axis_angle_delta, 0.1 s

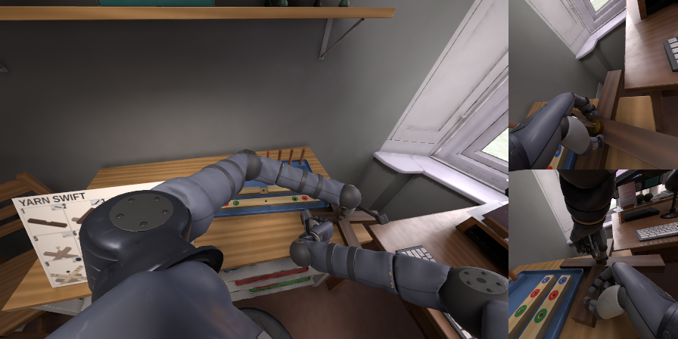R 522 146 34, 55 58 -60, 74 -68 1, 1, tips 19 34 124, 17 56 124, 6 44 73, -10 41 65, -21 39 58. L 617 75 42, 0 0 -100, -100 -2 0, 34, tips 15 -22 124, 24 -71 125, 6 -71 125, -10 -41 66, -21 -39 59. Base. Head 46 44. Camera 104 58 638, 50 52 -69, 72 -69 0

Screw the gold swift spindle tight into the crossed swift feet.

right position: -0.2 0.0 -1.2; rotation: -0.32 0.94 0.14 1.4; gripper: 0.6; thumb: -0.3 -0.2 0.1; index: -0.2 0.5 0.2; middle: 0.0 0.0 0.0; ring: 0.0 0.0 0.0; little: 0.1 0.0 0.0
left position: 0.2 0.1 -0.2; rotation: 0.01 0.01 1.00 25.0; thumb: 0.0 0.0 0.0; index: 0.0 0.0 0.0; middle: 0.0 0.0 0.0; ring: 0.0 0.0 0.0; little: 0.0 0.0 0.0
